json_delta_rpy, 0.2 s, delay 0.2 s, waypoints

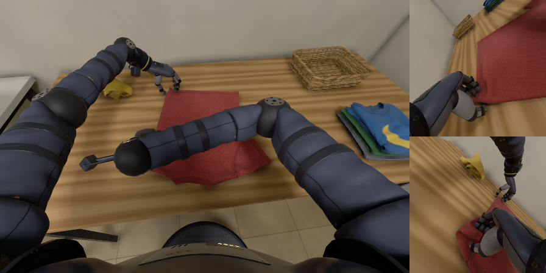R 389 178 21, 8 3 -100, 97 21 9, 37, tips 15 21 125, 21 73 125, 4 73 125, -12 74 122, -28 76 109. L 704 152 16, 2 -6 -100, -28 96 -7, 36, tips 15 -21 124, 21 -72 125, 4 -72 126, -13 -73 122, -28 -74 110. Base. Head 0 55. Camera 121 0 493, 57 0 -82, 0 -100 0

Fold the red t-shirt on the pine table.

{"right": {"position": {"x": 0.9, "y": -0.1, "z": 0.4}, "rotation": {"roll": -0.4, "pitch": 0.0, "yaw": 0.4}, "thumb": {"thumb_x": 0.1, "thumb_y": -0.4, "thumb_z": 0.0}, "index": {"index_x": 0.0, "index_y": -0.9, "index_z": -0.6}, "middle": {"middle_x": 0.0, "middle_y": -0.6, "middle_z": -0.5}, "ring": {"ring_x": 0.0, "ring_y": 0.3, "ring_z": 0.0}, "little": {"little_x": 0.1, "little_y": -0.2, "little_z": 0.0}}, "left": {"position": {"x": 1.5, "y": -4.9, "z": -3.1}, "rotation": {"roll": -0.1, "pitch": 0.4, "yaw": 0.6}, "grip": 0.24, "thumb": {"thumb_x": 1.1, "thumb_y": -12.1, "thumb_z": -1.9}, "index": {"index_x": 0.0, "index_y": 6.0, "index_z": -1.0}, "middle": {"middle_x": 0.0, "middle_y": 4.0, "middle_z": -1.0}, "ring": {"ring_x": 0.0, "ring_y": 6.0, "ring_z": 0.0}, "little": {"little_x": 0.0, "little_y": 6.0, "little_z": 0.0}}, "base": {"forward": -0.5, "left": 0.0, "turn_left": 0.0}, "head": {"pan": 0.0, "tilt": -0.2}}
